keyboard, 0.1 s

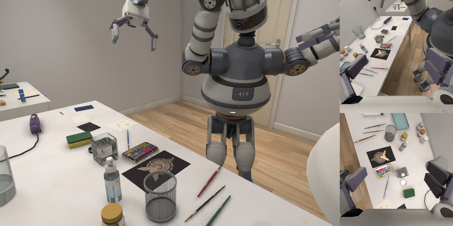R -114 48 724, 2 81 -58, -87 -27 -40, 120. L 384 35 654, -83 45 33, 44 15 89, 120. Camera 445, 0 37 93, 100 1 0

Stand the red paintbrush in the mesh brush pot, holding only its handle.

L> a1 s1
